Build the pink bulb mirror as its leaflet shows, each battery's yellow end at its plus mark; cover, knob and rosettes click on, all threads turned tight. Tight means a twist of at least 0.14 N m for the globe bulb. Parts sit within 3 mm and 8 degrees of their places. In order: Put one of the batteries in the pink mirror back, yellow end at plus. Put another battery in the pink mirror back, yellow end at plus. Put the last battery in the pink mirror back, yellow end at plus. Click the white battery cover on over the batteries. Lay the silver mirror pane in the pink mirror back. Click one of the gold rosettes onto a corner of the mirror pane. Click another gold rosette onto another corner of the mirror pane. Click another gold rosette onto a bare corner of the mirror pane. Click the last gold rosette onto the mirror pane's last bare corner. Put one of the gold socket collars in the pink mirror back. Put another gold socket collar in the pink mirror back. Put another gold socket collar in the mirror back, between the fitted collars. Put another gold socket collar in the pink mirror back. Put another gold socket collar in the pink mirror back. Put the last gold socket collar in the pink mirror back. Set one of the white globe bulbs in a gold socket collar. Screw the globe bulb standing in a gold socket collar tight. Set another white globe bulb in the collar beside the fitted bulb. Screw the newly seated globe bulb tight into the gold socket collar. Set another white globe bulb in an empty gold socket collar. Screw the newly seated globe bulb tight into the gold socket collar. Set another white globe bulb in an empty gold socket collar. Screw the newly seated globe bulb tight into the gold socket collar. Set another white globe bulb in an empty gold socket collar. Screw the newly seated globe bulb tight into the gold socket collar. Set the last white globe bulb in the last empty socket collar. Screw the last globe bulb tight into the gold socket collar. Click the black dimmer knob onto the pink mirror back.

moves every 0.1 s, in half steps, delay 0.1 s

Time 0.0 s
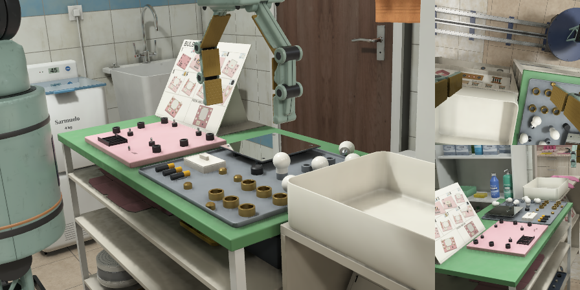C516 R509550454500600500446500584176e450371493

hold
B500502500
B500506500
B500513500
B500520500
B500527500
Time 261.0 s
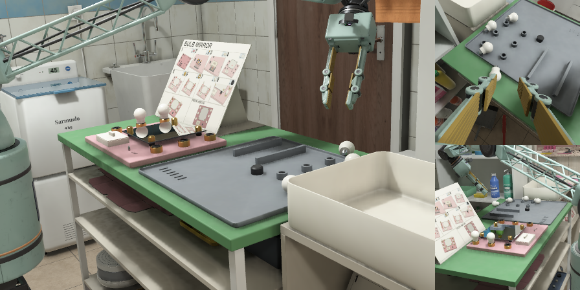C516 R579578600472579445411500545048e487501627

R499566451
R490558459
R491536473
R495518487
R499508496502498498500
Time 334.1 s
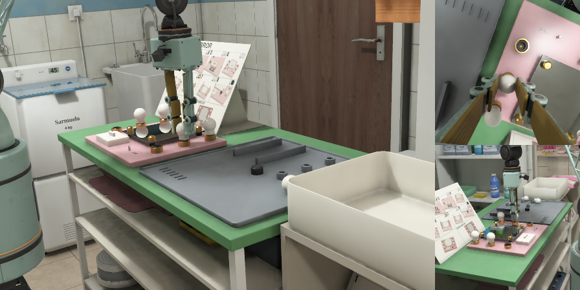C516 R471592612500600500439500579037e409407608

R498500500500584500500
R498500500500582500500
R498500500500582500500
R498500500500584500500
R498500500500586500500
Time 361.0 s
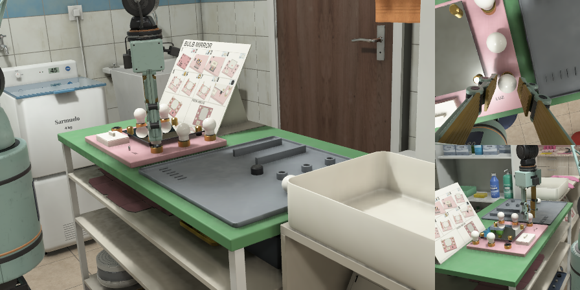C516 R453590600500600500517500401047e397402601

R500500500500466500500
R500500500500434500500
R500500500500418500500
R500500500500416500500
R500500500500416500500
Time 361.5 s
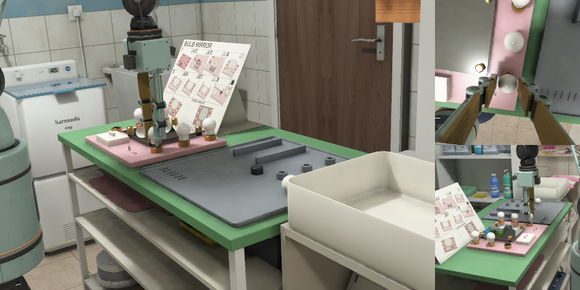C516 R453590600500600500566500425047e397402601

R500500500500416500500
R500500500500416500500
R500500500500416498500
R500500500500416498500
R500500500500416500500
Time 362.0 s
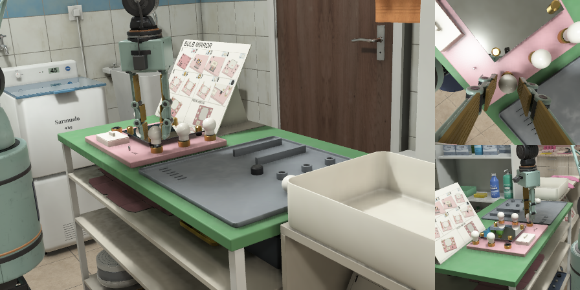C516 R453590600501600500600499493047e397402601

R500500500498416500500
R500500500498416500500
R500500502500416500500
R500500500500416500500
R500500500500416500500
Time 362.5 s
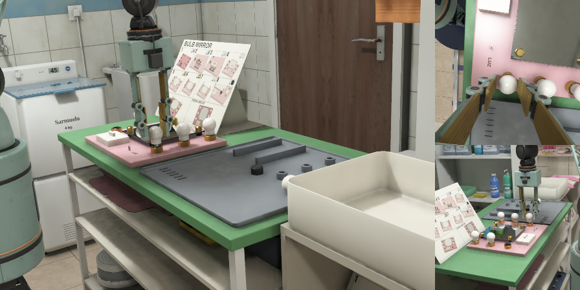C516 R453591600500600500580500560047e397402602

R500500500500418500500
R502500500500418500500
R500500500500416500500
R500500500500416500500
R500500500498416500500
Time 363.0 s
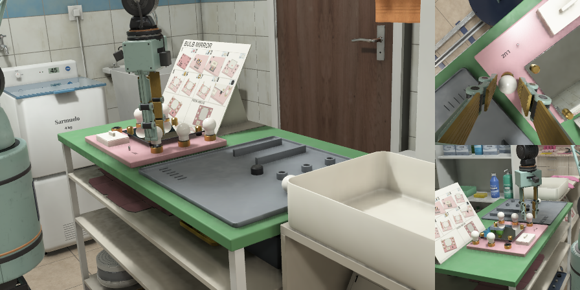C516 R453590600500600500508500600047e397402601

R500500500498416500500
R500500500500416500500
R500500498500416500500
R500500500500416500500
R500500500500418500500
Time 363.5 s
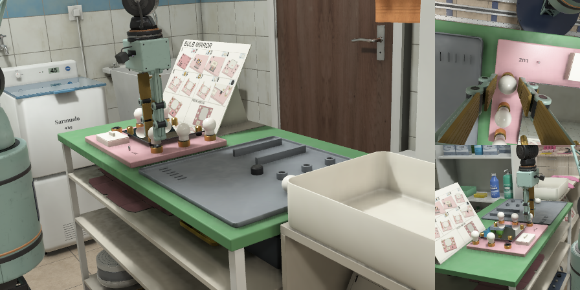C516 R453590600500600500442500581047e397402601

R500500500500416500500
R500500500500416500500
R500500500500416500500
R500500500500416500500
R500500500500416500500
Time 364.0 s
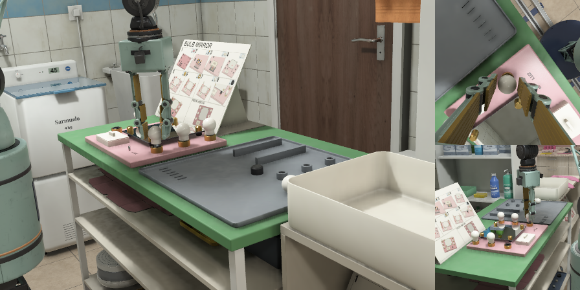C516 R453590600500600500400500509047e397402601

R500500500498418500500
R500500500498416500500
R500500500500416500500
R500500500500416500500
R500500500500416500500
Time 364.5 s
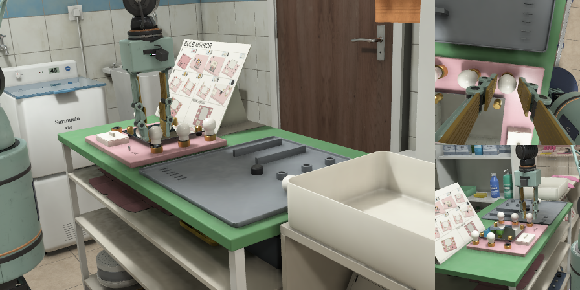C516 R453590600500600500422500437047e397402602

R500500500500416500500
R500500498500418500500
R500500500500428500484
R500500500500458500500
R500500500500486500500
